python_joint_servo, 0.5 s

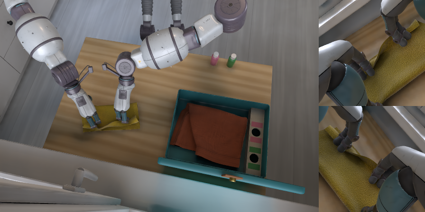R joints 119 55 -115 91 74 -30 23, 819 -313 786, 0 -1 -100, 91 41 0, 54, tips 21 21 153, 29 95 154, 6 96 154. L joints 110 11 -103 85 44 -66 82, 795 -168 787, 0 0 -100, -99 12 0, 64, tips 21 -17 153, 30 -100 154, 6 -101 154. Torso joints 409. Camera 1217 38 1873, -37 -4 -93, 0 100 -4
right.servo_j([2.080, 0.965, -1.999, 1.593, 1.291, -0.520, 0.398])
right.gripper.move(0.054)
right.move_thumb(0.021, 0.021, 0.153)
right.move_index(0.029, 0.095, 0.154)
right.move_middle(0.006, 0.096, 0.154)
left.servo_j([1.927, 0.198, -1.789, 1.490, 0.771, -1.148, 1.435])
left.gripper.move(0.064)
left.move_thumb(0.021, -0.017, 0.153)
left.move_index(0.030, -0.100, 0.154)
left.move_middle(0.006, -0.101, 0.154)
torso.move(0.409)

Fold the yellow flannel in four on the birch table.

right.servo_j([2.076, 0.952, -1.995, 1.575, 1.302, -0.520, 0.390])
right.gripper.move(0.086)
right.move_thumb(0.022, 0.003, 0.152)
right.move_index(0.030, 0.110, 0.153)
right.move_middle(0.006, 0.111, 0.154)
left.servo_j([1.925, 0.192, -1.785, 1.469, 0.776, -1.140, 1.421])
left.gripper.move(0.068)
left.move_thumb(0.022, -0.014, 0.153)
left.move_index(0.030, -0.102, 0.154)
left.move_middle(0.006, -0.103, 0.154)
